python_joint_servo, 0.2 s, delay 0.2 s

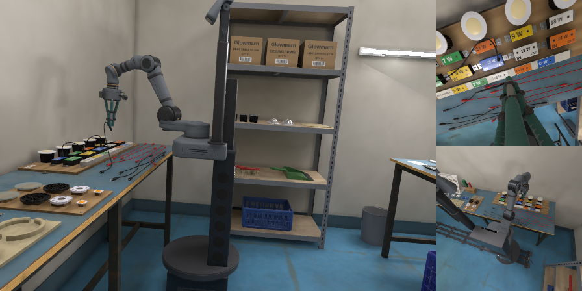R joints 6 6 18 92 -21 82 -62, 568 -84 934, 3 3 -100, 42 -91 -2, 10. Torso joints 634. Base. Camera -154 1601 1124, 6 -99 -16, -100 -7 6
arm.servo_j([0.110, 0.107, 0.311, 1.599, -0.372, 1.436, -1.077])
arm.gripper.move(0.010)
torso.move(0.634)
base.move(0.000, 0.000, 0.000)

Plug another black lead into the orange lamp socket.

arm.servo_j([0.118, 0.243, 0.405, 1.747, 0.244, 1.007, -1.183])
arm.gripper.move(0.000)
